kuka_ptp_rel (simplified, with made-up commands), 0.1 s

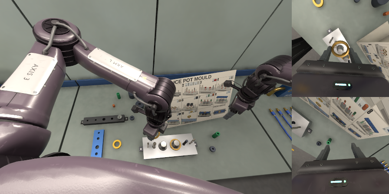R joints 109 50 -129 90 -65 12 65, 512 -332 1031, 0 0 -100, 89 -45 -1, 71. L joints 97 16 -109 119 -72 -3 82, 327 20 1028, 0 0 -100, 94 -34 0, 57. Torso joints 875. Base. Camera 130 14 1576, 57 13 -81, 21 -98 0

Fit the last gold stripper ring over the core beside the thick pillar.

R: PTP_REL {A1 -0.04, A2 -0.06, A3 0.00, A4 -0.10, A5 0.02, A6 0.04, A7 -0.02}
L: PTP_REL {A1 -1.54, A2 -2.76, A3 -0.43, A4 -2.45, A5 0.44, A6 -0.82, A7 0.39}
L: GRIP(46.6)
